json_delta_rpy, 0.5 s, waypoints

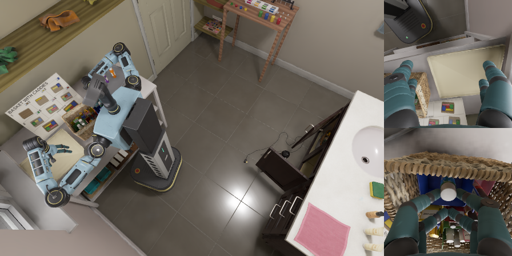R 410 -143 895, 6 17 -98, -93 36 0, 19, tips 18 -17 131, 19 18 131, -19 6 127, -19 -6 127. L 346 315 1022, 4 -3 -100, 50 87 0, 112, tips 19 66 131, 19 -66 131, -19 -66 131, -19 66 131. Base. Camera -588 424 2210, 17 -41 -90, -94 -33 -3

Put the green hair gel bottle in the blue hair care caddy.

{"right": {"position": {"x": 0.2, "y": -0.7, "z": -5.9}, "rotation": {"roll": 0.0, "pitch": -0.1, "yaw": -0.1}, "grip": 0.30, "thumb": {"thumb_x": 0.0, "thumb_y": -8.0, "thumb_z": 0.2}, "index": {"index_x": 0.0, "index_y": 7.9, "index_z": 0.2}, "middle": {"middle_x": 0.0, "middle_y": 12.5, "middle_z": 2.3}, "ring": {"ring_x": 0.0, "ring_y": -12.5, "ring_z": 2.3}}, "left": {"index": {"index_x": 0.0, "index_y": 0.5, "index_z": 0.0}, "middle": {"middle_x": 0.0, "middle_y": 0.1, "middle_z": 0.1}, "ring": {"ring_x": 0.0, "ring_y": -0.1, "ring_z": 0.1}}, "base": {"forward": 0.1, "left": 0.1, "turn_left": 0.0}}
